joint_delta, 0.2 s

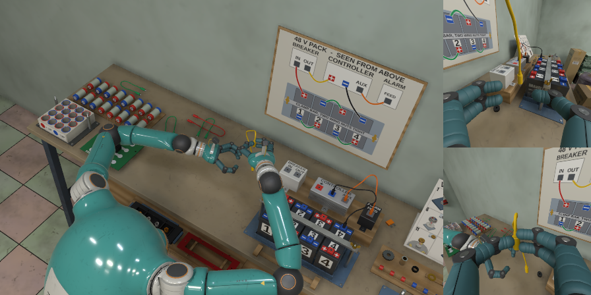R joints 99 71 -42 108 -89 38 -77, 579 -42 387, 55 80 -23, 82 -57 -1, 3, tips 0 -12 131, 12 7 131, -12 10 132. L joints 76 65 -47 113 -120 21 -68, 597 33 202, 58 -79 -19, -81 -59 -1, 42, tips 0 30 129, 12 -29 131, -12 -29 130. Torso joints 422. Base. Camera -347 -782 1603, 49 48 -73, 74 -68 5

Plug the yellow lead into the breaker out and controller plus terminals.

R500500500501499500501497t500525479i500480485m500477484 L451447535501400517541499t500500500i500500500m500500500 B500500500
